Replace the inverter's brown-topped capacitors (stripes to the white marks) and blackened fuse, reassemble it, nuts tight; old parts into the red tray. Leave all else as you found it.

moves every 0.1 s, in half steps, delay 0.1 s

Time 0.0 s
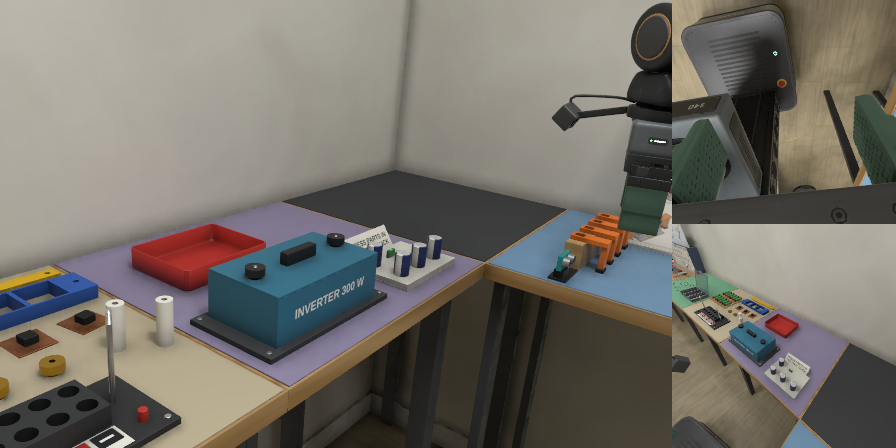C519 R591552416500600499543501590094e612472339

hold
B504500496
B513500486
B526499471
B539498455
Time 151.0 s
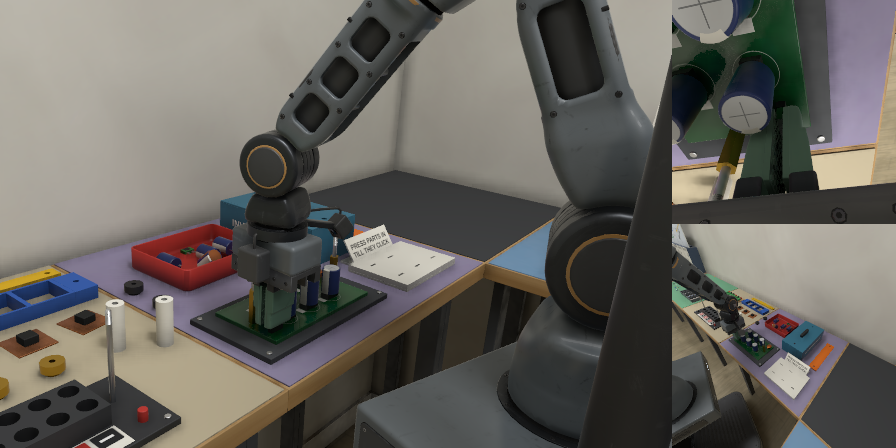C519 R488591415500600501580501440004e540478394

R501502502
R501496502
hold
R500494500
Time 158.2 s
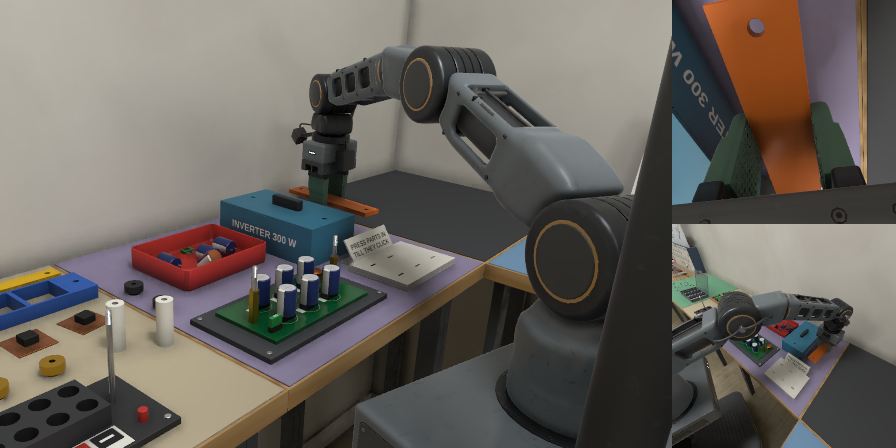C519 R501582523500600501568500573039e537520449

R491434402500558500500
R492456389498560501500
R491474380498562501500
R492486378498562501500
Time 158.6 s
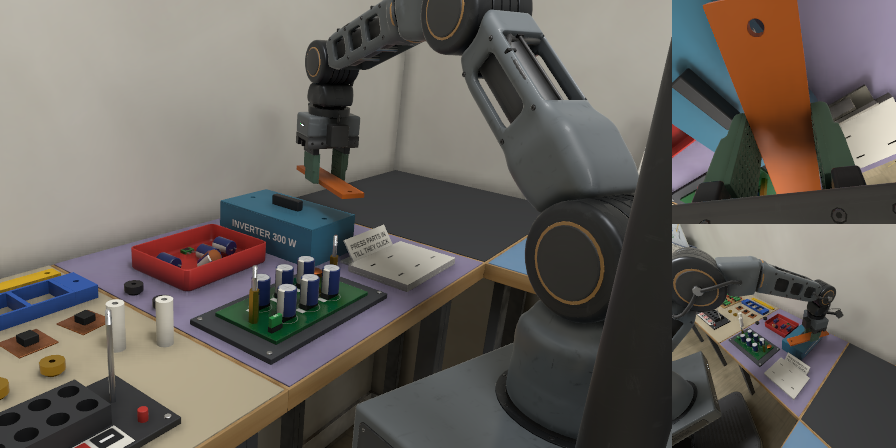C519 R499569503500600501592500539039e540497434

R491496376498560501500
R489502377498562501500
R489504377497562499500
R491506376497562499500
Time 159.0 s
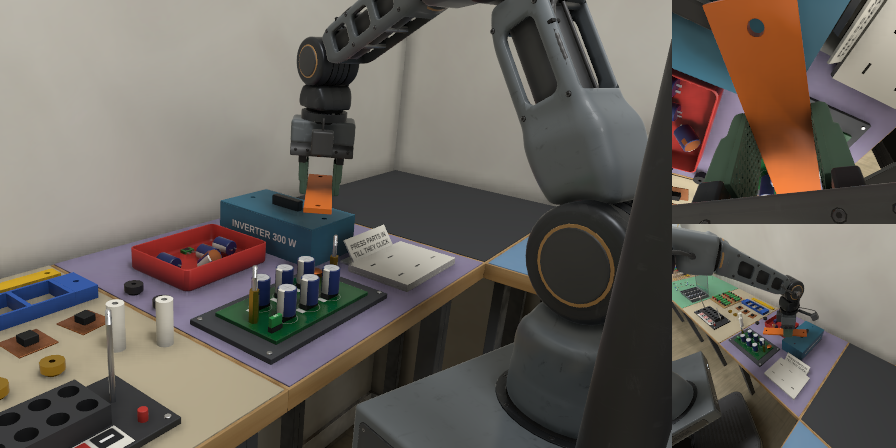C519 R497568477500600501600500495039e544484417

R490508374500562500500
R489508377500560500500
R491508388498550501500
R492508404498540501500
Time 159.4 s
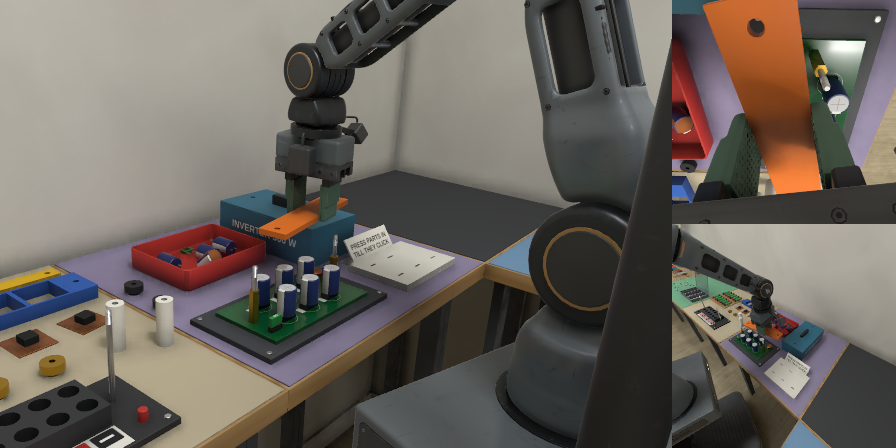C519 R496569451500600501588500453039e549477402

R494514433498524501500
R497518464498510501500
R499514487
R498504497500502500500
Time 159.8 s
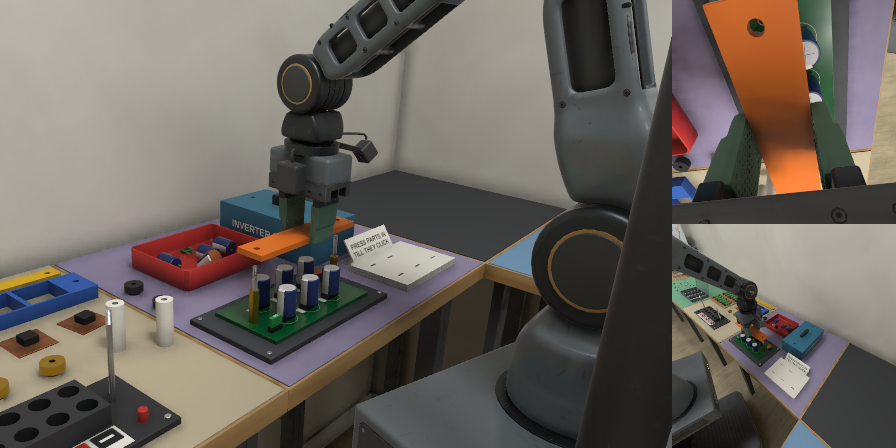C519 R495572439500600500580500440039e552475396

hold
hold
R500506500
R500514500
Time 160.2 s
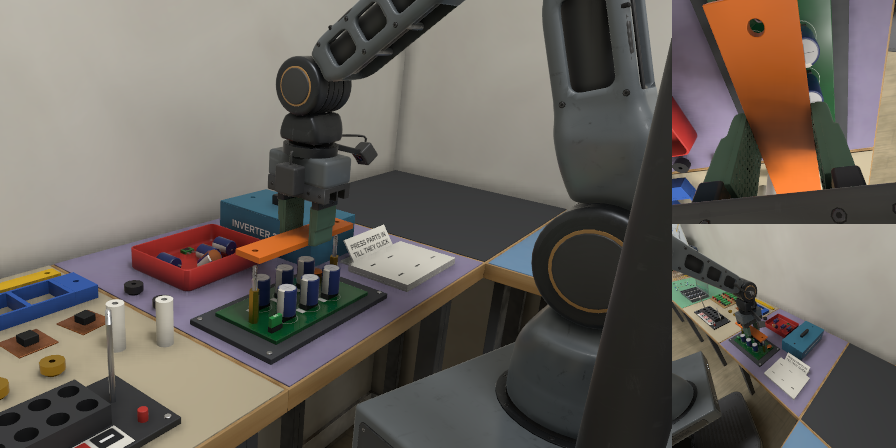C519 R495573439500600500580500440039e551475396

R500516500
R500512500
R500512500
R500512500
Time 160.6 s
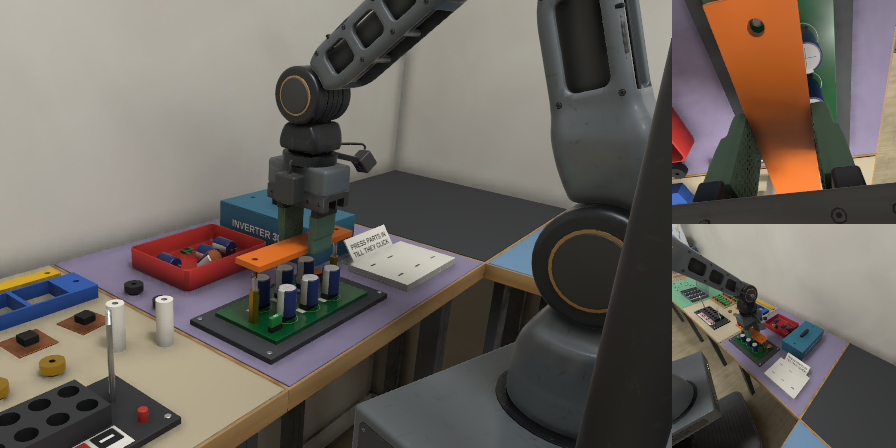C519 R495576439500600500580500440039e550475397

R500510500
R500504500
hold
hold
R500504500
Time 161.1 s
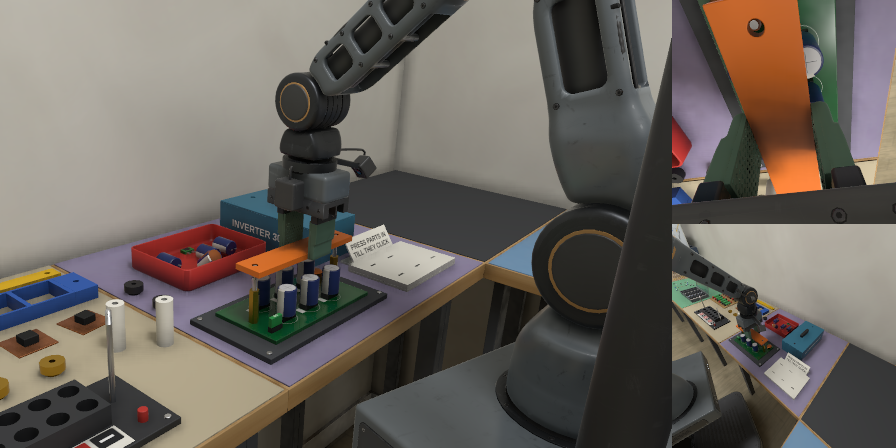C519 R495577439500600500580500440039e549476398

R500508500
R500510500
R500510500
R500510500
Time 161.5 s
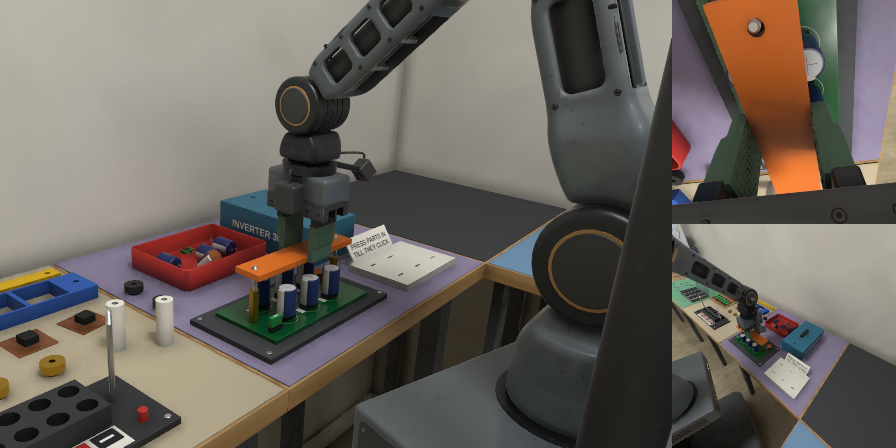C519 R495578439500600500580500440039e548476398

R500510500
hold
hold
hold
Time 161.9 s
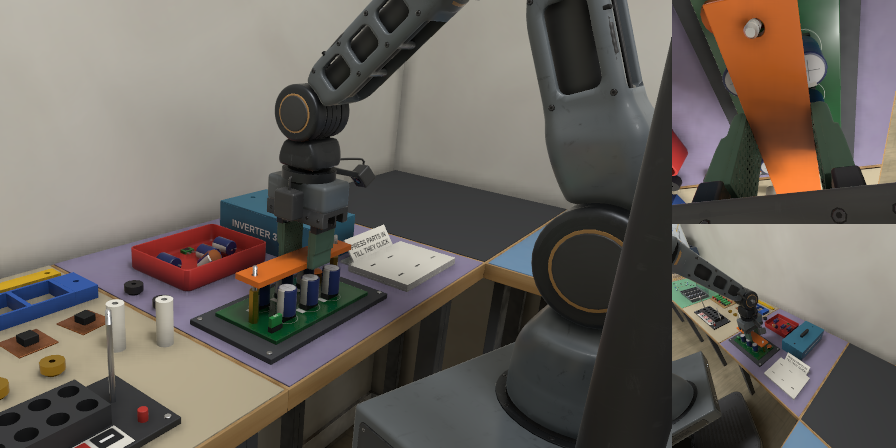C519 R495581439500600500580500440039e547477399

R500506500
R500514500
R500516500
R500514500500500500510
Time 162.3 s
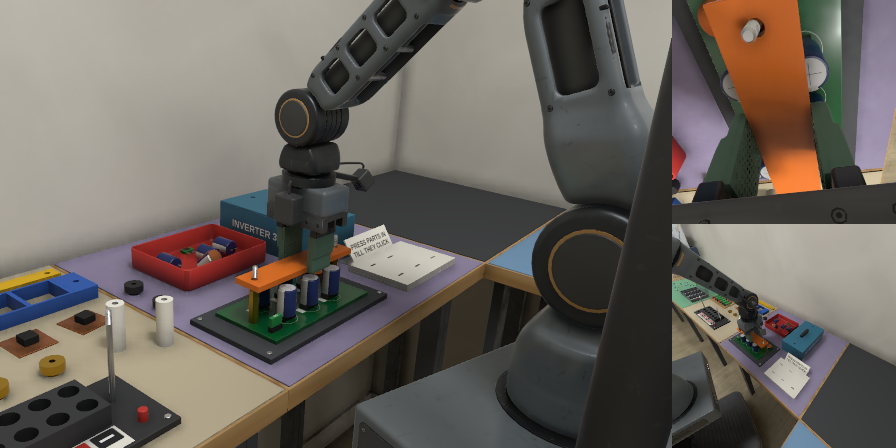C519 R495582439500600500580500440039e547477400

R500508500
hold
hold
hold
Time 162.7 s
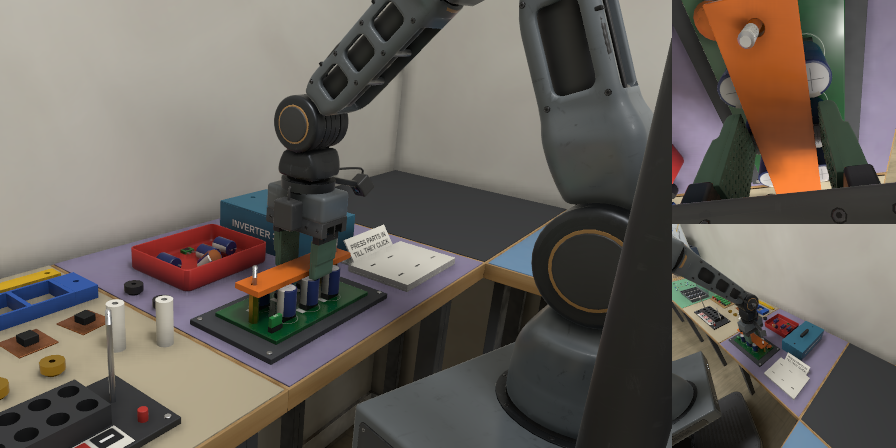C519 R495584439500600500580500440049e546477400

hold
R500482504500496500500
R498462515500488500483
R492450547500464500500
R484452583500436500500
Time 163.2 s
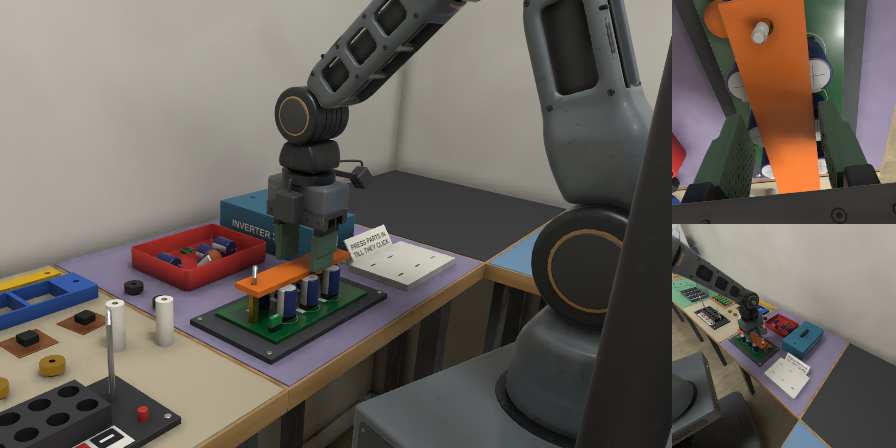C519 R495580440500600500582500443049e547477400

R480464612500418500500
R479476621500412500500
R478484623502410499500
R476486624502408499500
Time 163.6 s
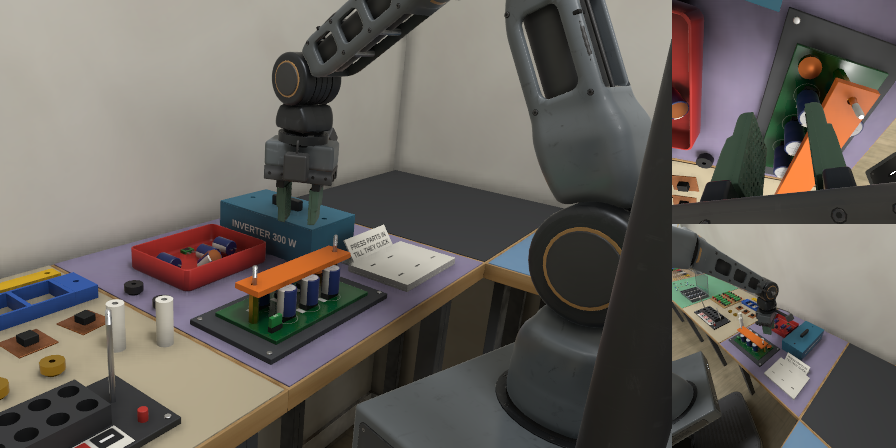C519 R491572461500600499600500493032e543480408

R477488625502408499500
R477488625502410499500
R479490614502420499500
R480494597500432500500
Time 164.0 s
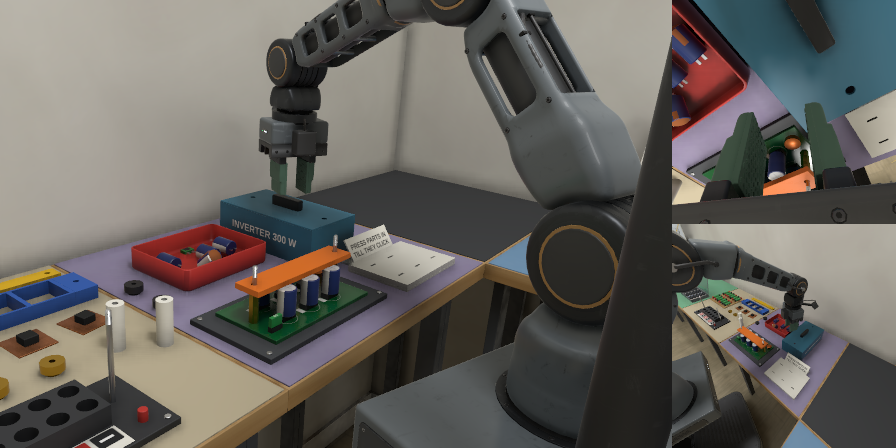C519 R486569487500600500583500555032e536491424

R487504567500458500500
R492512540502480499500
R495510515
R498504504
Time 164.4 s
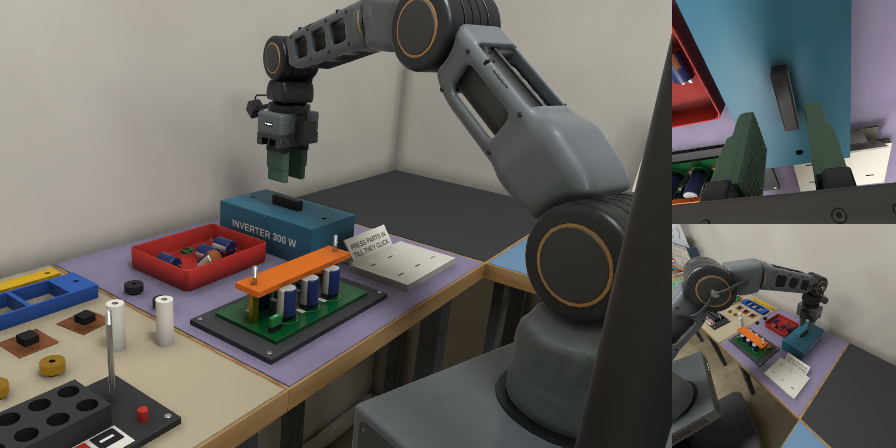C519 R483569501500600499561500579032e531503434

R500500500501500502500
hold
R500500500
R500502500
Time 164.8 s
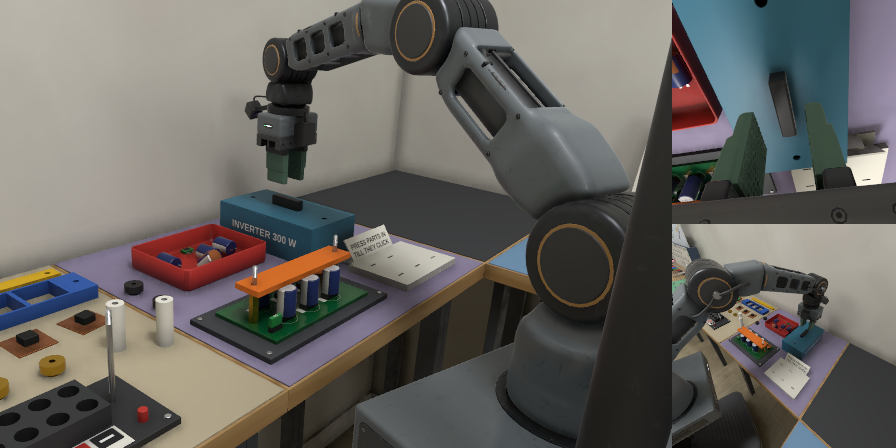C519 R482570502500600500560500580032e531504435

R499514498
R499528498
R497542499
R497548499
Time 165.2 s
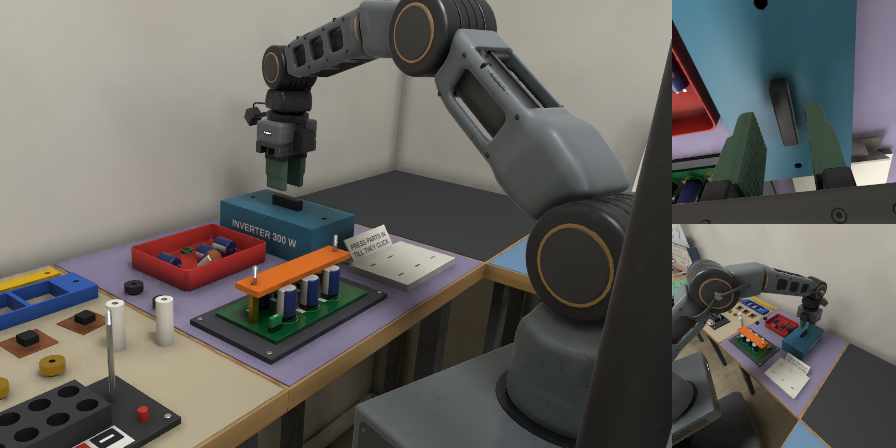C519 R482574502500600500560500580032e531504435

R499542498
R500526500
R500510500
R500504500
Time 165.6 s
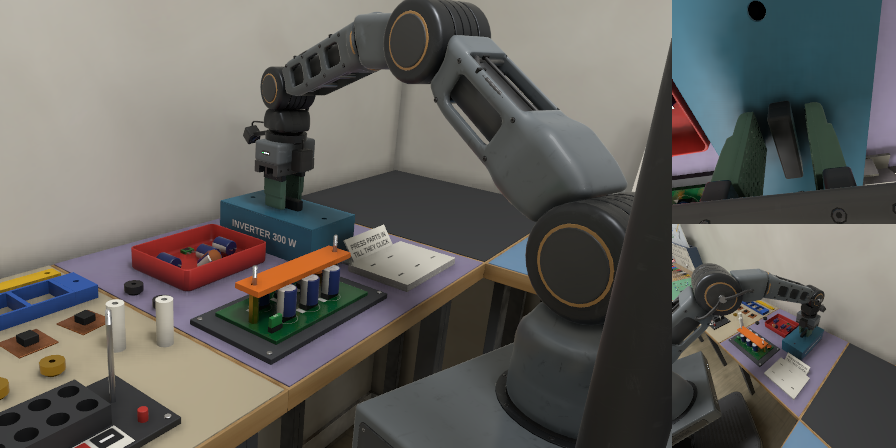C519 R482582502500600500560500580032e530506436

hold
R500500500500500500468
hold
hold
hold
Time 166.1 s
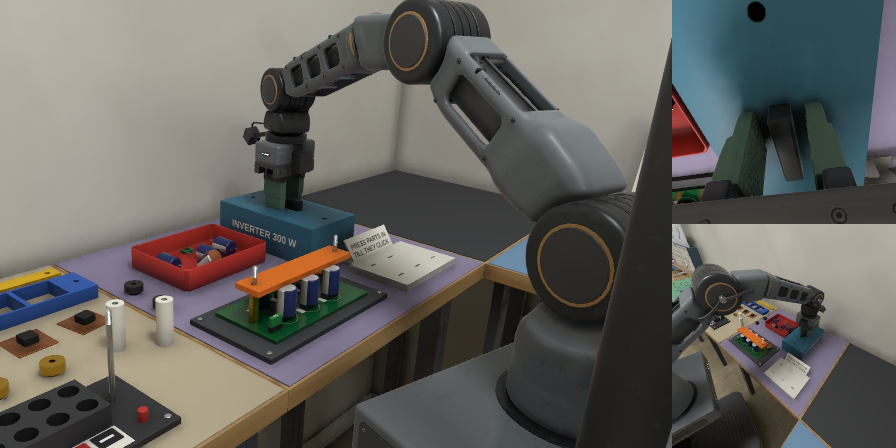C519 R482582502500600500560500580030e530507436

hold
hold
hold
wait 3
R500484500
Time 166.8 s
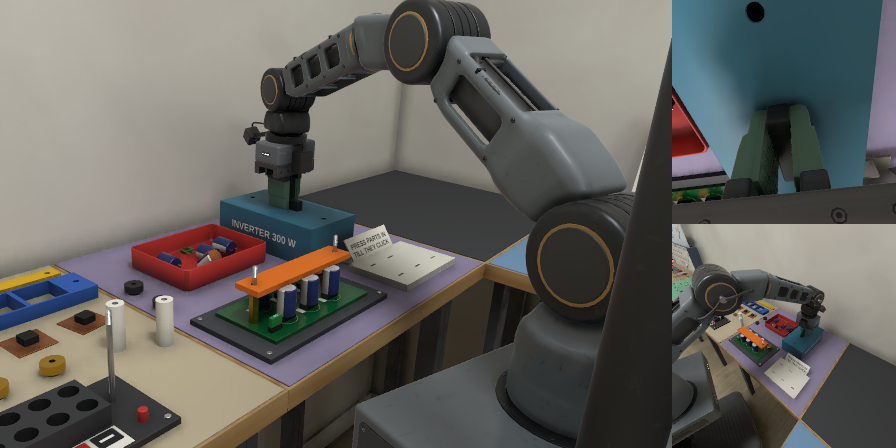C519 R482582502500600500560500580013e530507436

R501464497500496500500
R503434486500484500500
R504414469500468500500
R508412441500450500500
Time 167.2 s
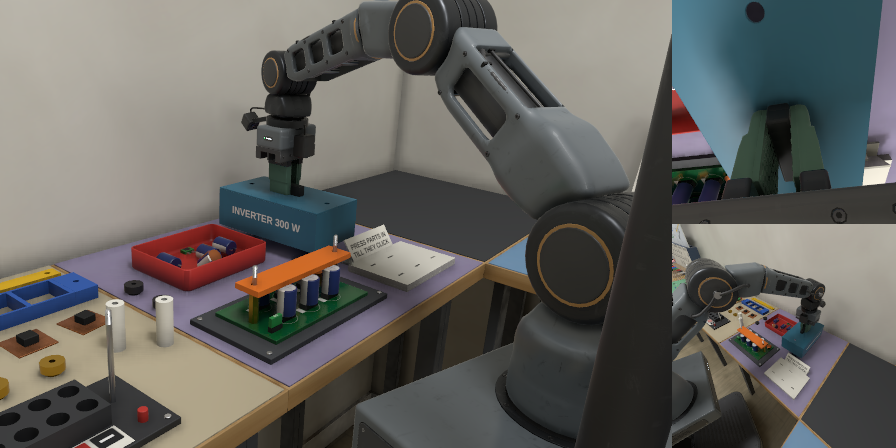C519 R482575501500600500556500583013e531504434

R510426418499438498500
R514446402499432498500
R514460394499430498500
R515472389499432498500
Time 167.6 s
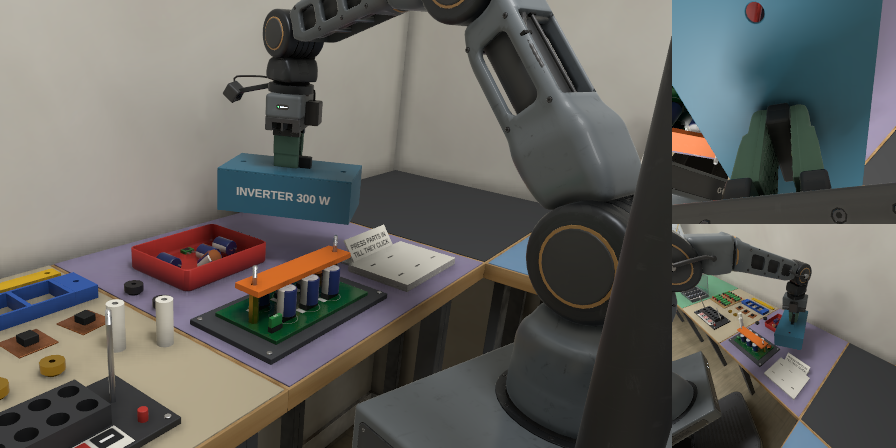C519 R485559483500600500511500599013e537489421

R516478386499432498500
R516484386500432500500
R514488387500430500500
R515496384499430498500
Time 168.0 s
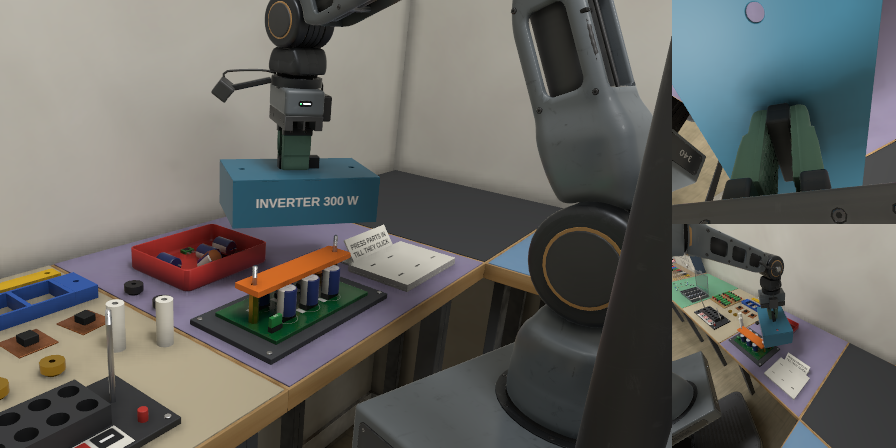C519 R488554459500600501462499592013e546478405

R514508390499432498500
R511526408497442499500
R509540431497456499500
R506542461499474498500
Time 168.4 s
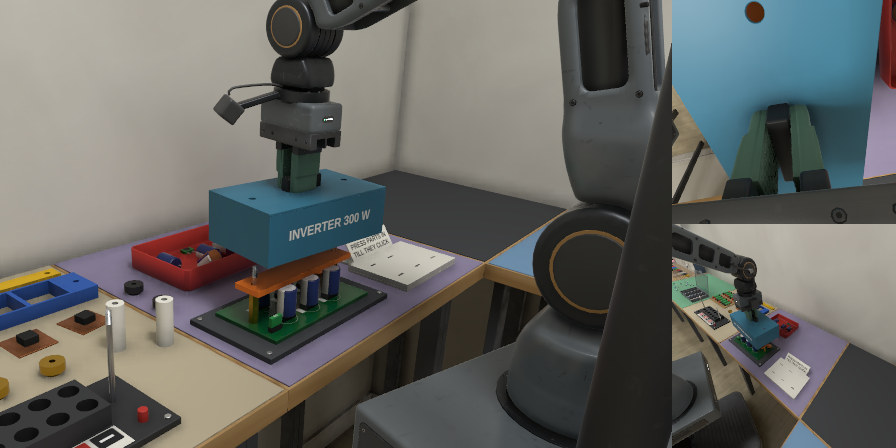C519 R491558438500600500425500566013e555474394

R502530485500490500500
R501516497
R500504500500500500500
hold
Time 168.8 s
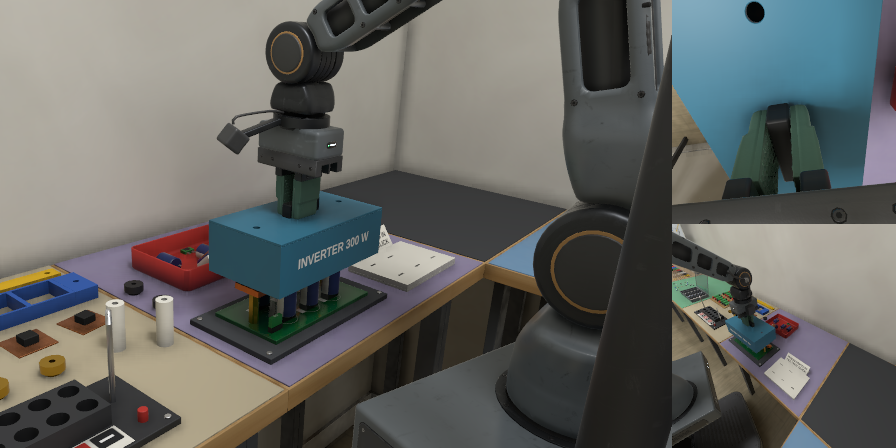C519 R492563435500600500420500560013e555474393

hold
R500516500
R500534500
R498546501
R498548501
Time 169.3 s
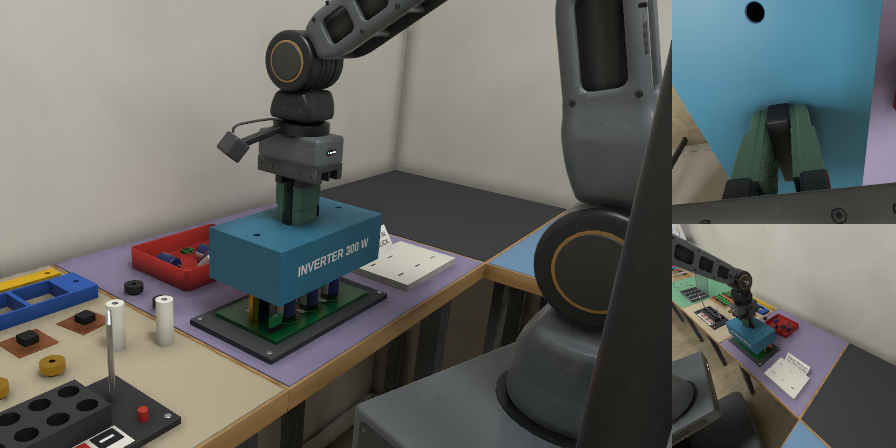C519 R492567435500600500420500560013e553474394

R500538500
R500524500
R500514500
R500512500
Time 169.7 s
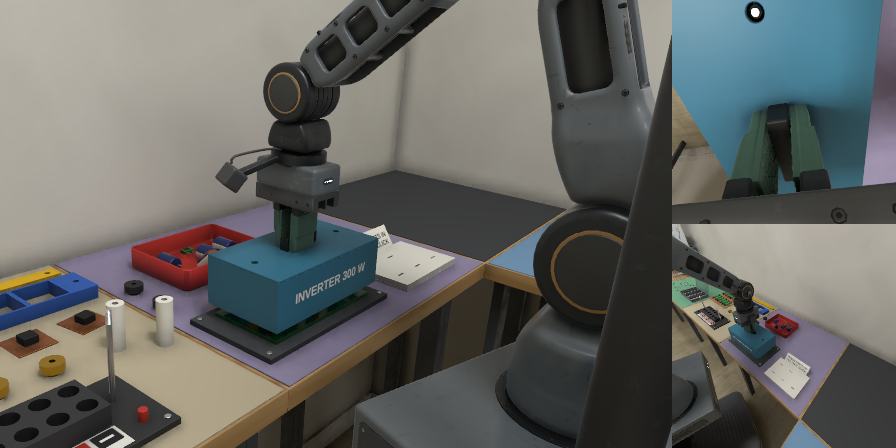C519 R492575435500600500420500560013e549475396

hold
hold
hold
R500506500
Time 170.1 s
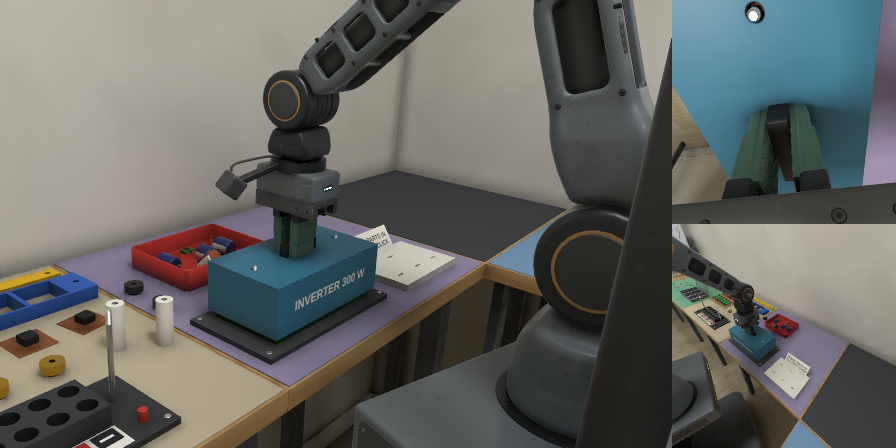C519 R492576435500600500420500560013e548476397

R500512500
R500514500
R500512500500500500517
hold
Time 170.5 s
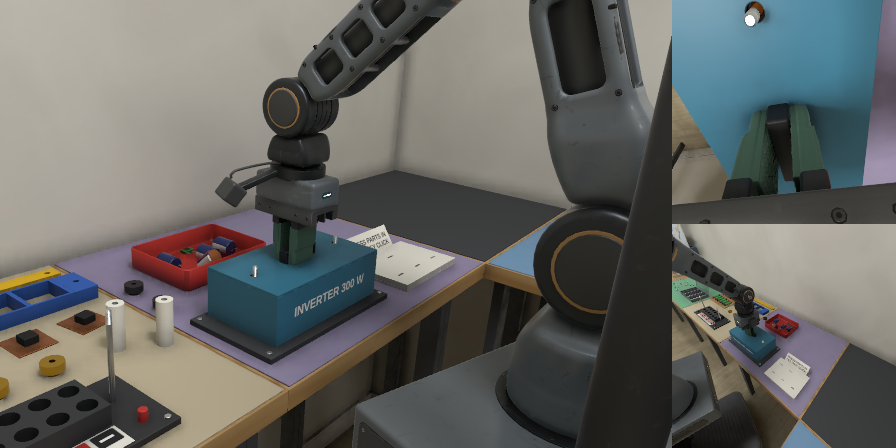C519 R492579435500600500420500560013e547476397

hold
R500502500
hold
hold
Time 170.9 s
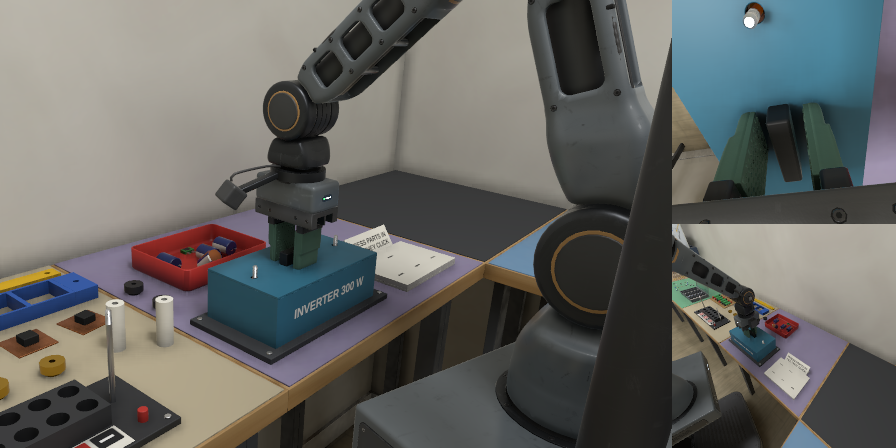C519 R492580435500600500420500560030e547476398

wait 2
R500480500500498500500
R494460499500492500508
R470444497500478500500
R441444497500462500500
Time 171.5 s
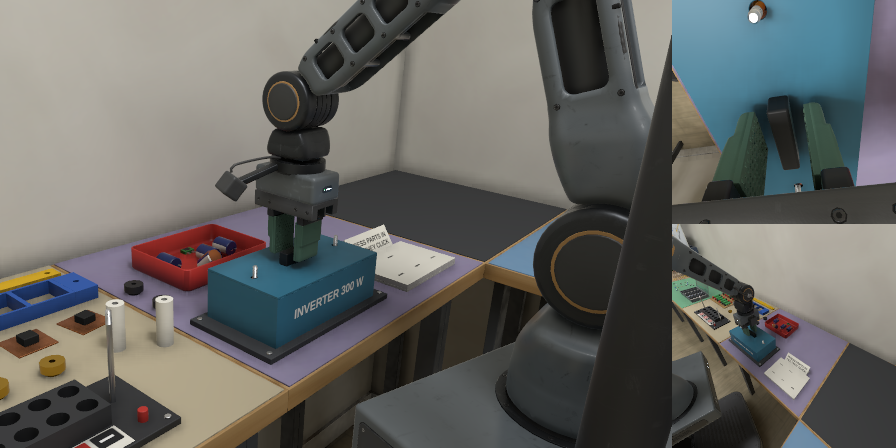C519 R491575434500600500419500558030e549476397

R409474498500450500500
R389512496500446500500
R382542496500444500500
R385552494500444500500
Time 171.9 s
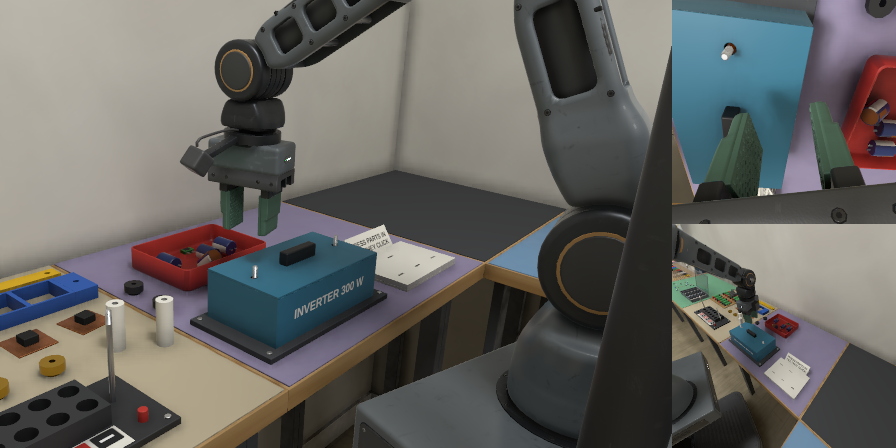C519 R477569434500600500406500533038e540479399

R398558495500448500500
R415558496500456500500
R445550499501472502500
R474538500499486503500
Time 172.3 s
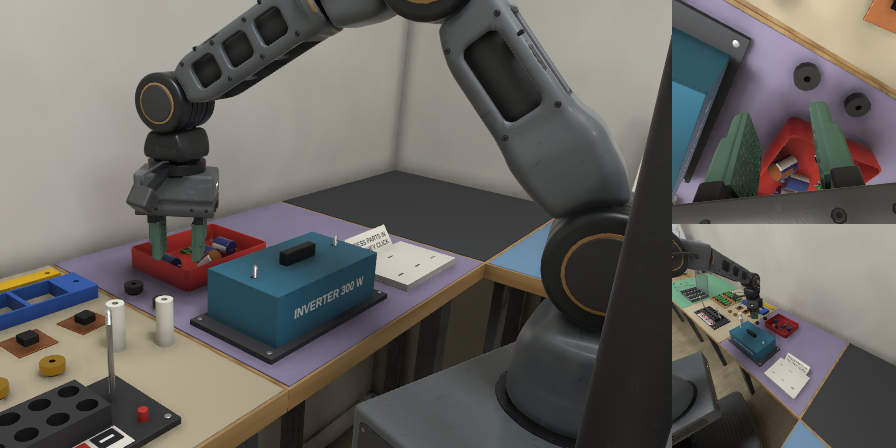C519 R453581433501600500400501492038e521491403

R493522500
hold
hold
hold
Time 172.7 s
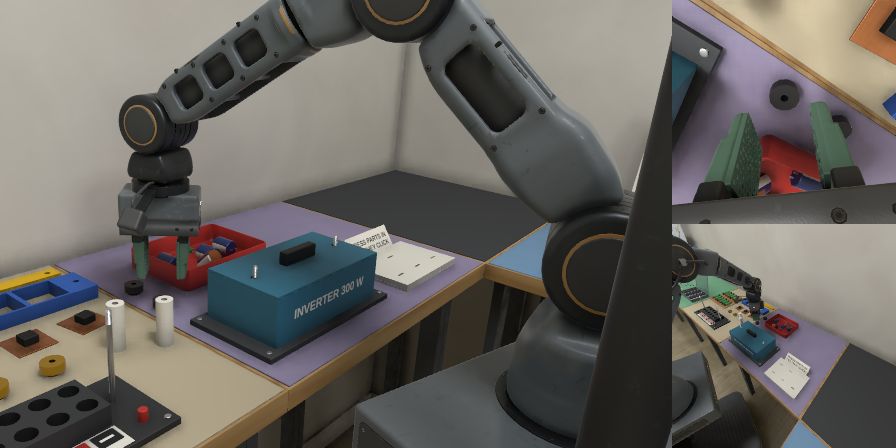C519 R449586432500600500401500486038e518494404

R499512498
R498528497
R498544497
R499550498
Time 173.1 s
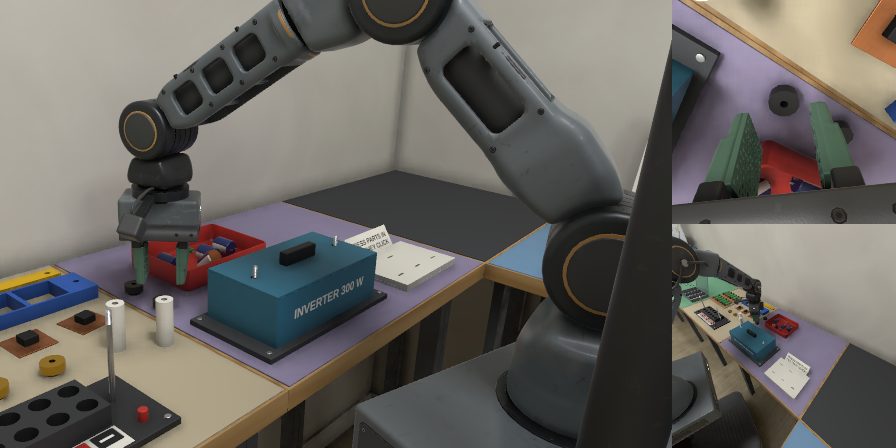C519 R449588432500600500401500486038e517495404

R500542500
R500528500
hold
hold
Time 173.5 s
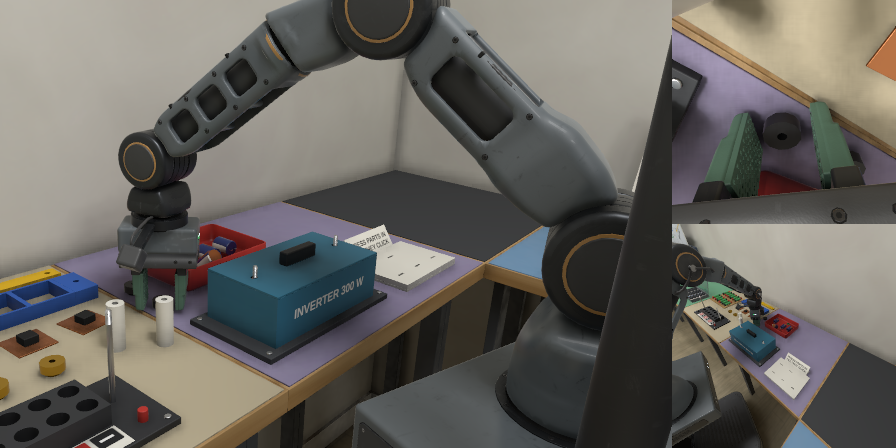C519 R449597432500600500401500486038e514499406

R500500500500500500476
hold
hold
hold
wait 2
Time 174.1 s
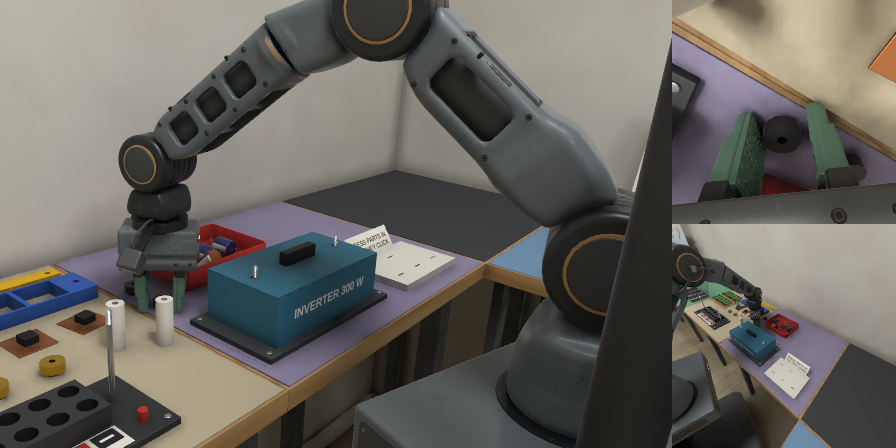C519 R449598432500600500401500486029e513499406

hold
hold
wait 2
R503484501500498500500
R504464500502494499500
